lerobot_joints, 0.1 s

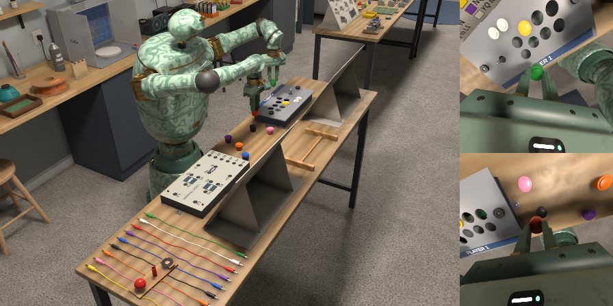R joints 118 -3 -97 88 -106 100 -118, 445 86 120, 0 0 -100, -7 -100 0, 23. L joints 126 72 -96 126 145 -121 51, 413 312 165, -1 0 -100, -71 -71 1, 23. Torso joints 208. Base. Camera 1339 -1373 1035, -48 67 -56, 83 56 -5
{"right_j1.pos": 118.3, "right_j2.pos": -2.5, "right_j3.pos": -97.2, "right_j4.pos": 88.0, "right_j5.pos": -106.2, "right_j6.pos": 99.5, "right_j7.pos": -117.7, "right_grip.pos": 21, "left_j1.pos": 125.8, "left_j2.pos": 72.0, "left_j3.pos": -96.1, "left_j4.pos": 125.9, "left_j5.pos": 145.4, "left_j6.pos": -120.6, "left_j7.pos": 50.8, "left_grip.pos": 21, "t1.pos": 208.4, "forward.pos": 0.0, "left.pos": 0.0, "turn_left.pos": 0.0}

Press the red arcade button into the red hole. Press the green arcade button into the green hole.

{"right_j1.pos": 118.3, "right_j2.pos": -2.7, "right_j3.pos": -97.3, "right_j4.pos": 87.7, "right_j5.pos": -106.2, "right_j6.pos": 99.6, "right_j7.pos": -117.8, "right_grip.pos": 0, "left_j1.pos": 125.7, "left_j2.pos": 72.1, "left_j3.pos": -96.1, "left_j4.pos": 125.8, "left_j5.pos": 145.3, "left_j6.pos": -120.6, "left_j7.pos": 50.5, "left_grip.pos": 0, "t1.pos": 208.4, "forward.pos": 0.6, "left.pos": 20.3, "turn_left.pos": -1.0}
